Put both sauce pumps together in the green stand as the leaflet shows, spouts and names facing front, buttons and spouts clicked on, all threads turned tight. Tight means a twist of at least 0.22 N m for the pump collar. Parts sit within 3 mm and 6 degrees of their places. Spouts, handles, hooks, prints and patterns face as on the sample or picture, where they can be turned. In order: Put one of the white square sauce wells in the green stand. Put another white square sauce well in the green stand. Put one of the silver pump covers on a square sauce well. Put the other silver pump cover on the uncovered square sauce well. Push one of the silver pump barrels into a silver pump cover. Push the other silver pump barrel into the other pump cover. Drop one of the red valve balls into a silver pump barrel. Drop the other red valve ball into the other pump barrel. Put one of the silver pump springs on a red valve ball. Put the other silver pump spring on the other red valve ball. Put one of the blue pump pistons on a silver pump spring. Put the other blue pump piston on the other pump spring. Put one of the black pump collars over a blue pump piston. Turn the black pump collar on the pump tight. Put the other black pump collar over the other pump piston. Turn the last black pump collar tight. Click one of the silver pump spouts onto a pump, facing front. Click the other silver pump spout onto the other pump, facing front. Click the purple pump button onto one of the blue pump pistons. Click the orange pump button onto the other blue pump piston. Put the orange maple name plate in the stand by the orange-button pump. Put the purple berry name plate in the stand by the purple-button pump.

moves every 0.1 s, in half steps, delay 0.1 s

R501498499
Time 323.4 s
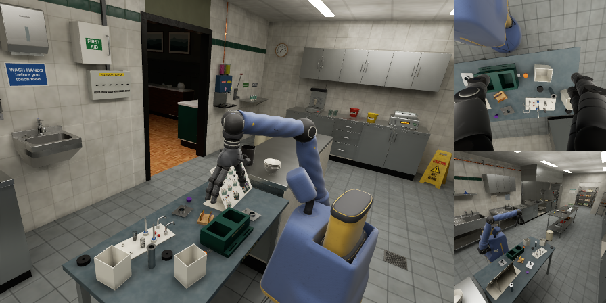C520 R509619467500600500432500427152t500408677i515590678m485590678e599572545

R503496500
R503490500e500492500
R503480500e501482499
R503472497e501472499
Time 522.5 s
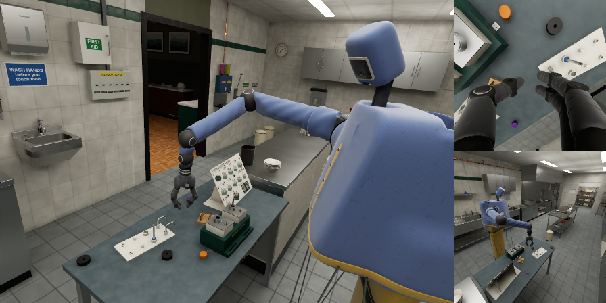C520 R454681532498600499403498478021t500477676i515521678m485521678e534547592

R401520457e426526420
R403524458e430534416
R407526462501500501500e435532414
R422530467
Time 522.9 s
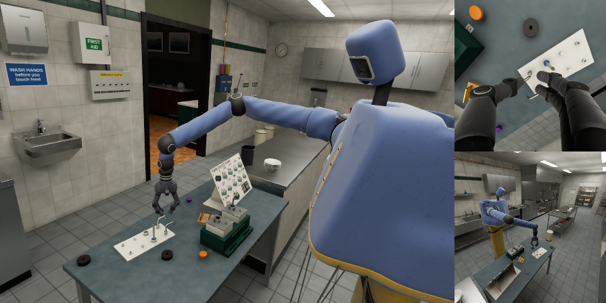C520 R433686523500600499403500478021t500477676i515521678m485521678e517552574

R451530477501500501500
R480530490
R499518499501500501500
hold
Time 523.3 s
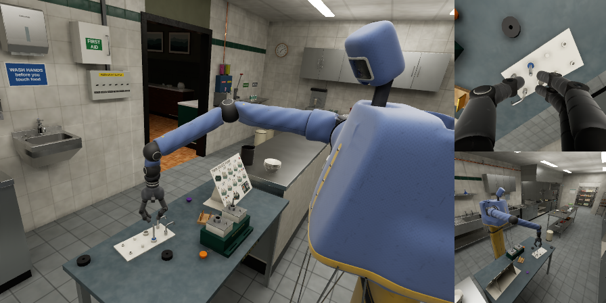C520 R421694518501600500403500478021t500477676i515522678m485521678e509559562

hold
hold
R500518497
R501538499
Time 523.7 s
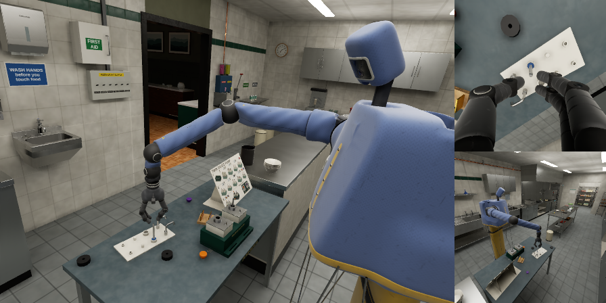C520 R421694519500600500403500478021t500477676i515522678m485521678e509560562

R501554499
R501556499
R503546497e492534482
R503528497
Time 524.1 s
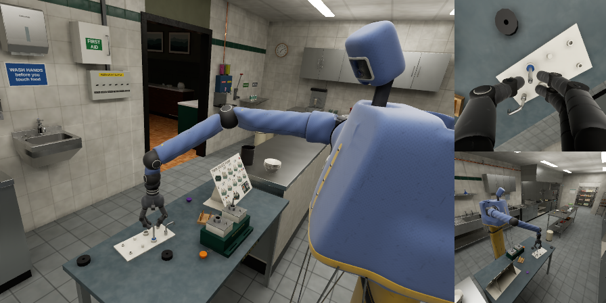C520 R421705519500600500403500478021t500477676i515522678m485521678e508566560

R501510496
R503502497
hold
hold
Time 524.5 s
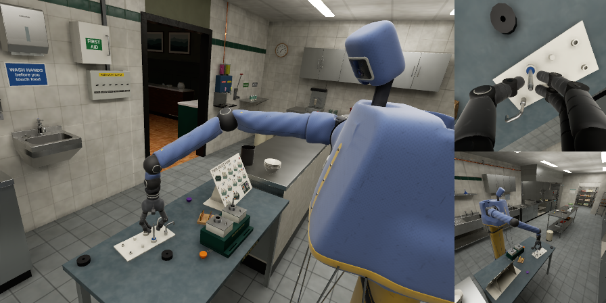C520 R421709519500600500403500478021t500477676i515522678m485521678e508568559

Rt500504500i500496500m500496500
Ri500495500m500495500
Rt500504500i500495500m500495500
Rt500504500i500495500m500495500
